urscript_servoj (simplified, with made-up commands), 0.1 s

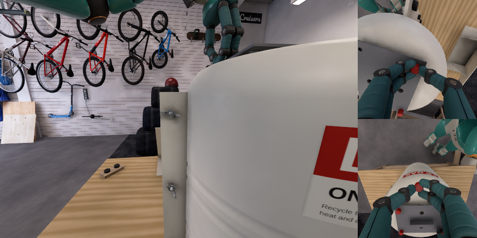R joints 127 54 -66 102 -56 104 126, 359 -67 1202, 0 1 -100, -73 68 1, 4, tips 0 -11 145, 12 12 146, -12 8 146. L joints 109 67 -63 96 111 -101 -64, 466 178 1140, 2 -11 -99, 53 85 -9, 3, tips 0 9 143, 12 -11 146, -12 -10 146. Torso joints 462. Base. Head 40 12. Camera 177 60 1064, 75 63 -21, 64 -77 0
right: servoj([2.2145, 0.9495, -1.1541, 1.7825, -0.9813, 1.8120, 2.1973])
right: rq_move(248)
right: set_thumb([0.000, -0.011, 0.145])
right: set_index([0.012, 0.012, 0.146])
right: set_middle([-0.012, 0.008, 0.146])
left: servoj([1.9044, 1.1666, -1.1034, 1.6718, 1.9428, -1.7615, -1.1091])
left: rq_move(249)
left: set_thumb([0.000, 0.009, 0.143])
left: set_index([0.012, -0.011, 0.146])
left: set_middle([-0.012, -0.010, 0.146])
set_torso([0.462])
set_base([0.000, 0.000, 0.0000])
set_head([0.6981, 0.2080])

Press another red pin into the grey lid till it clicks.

right: servoj([2.2226, 0.9485, -1.1516, 1.7771, -0.9803, 1.8176, 2.1976])
right: rq_move(255)
right: set_thumb([0.000, 0.010, 0.134])
right: set_index([0.012, -0.010, 0.136])
right: set_middle([-0.012, -0.002, 0.142])
left: servoj([1.8880, 1.1690, -1.1105, 1.6899, 1.9363, -1.7455, -1.1050])
left: rq_move(255)
left: set_thumb([0.000, -0.017, 0.127])
left: set_index([0.012, 0.013, 0.134])
left: set_middle([-0.012, 0.013, 0.134])
set_torso([0.461])
